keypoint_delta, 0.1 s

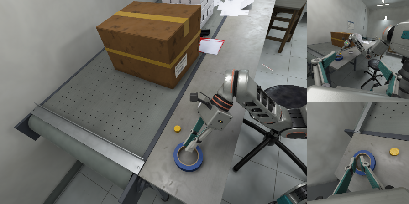R 31 566 257, -58 72 -37, -16 35 92, 16. L 262 383 -201, -1 7 100, 99 13 0, 144. Camera 653, -14 76 64, 98 18 0

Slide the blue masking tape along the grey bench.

R530444517506488464494516538 L500500500
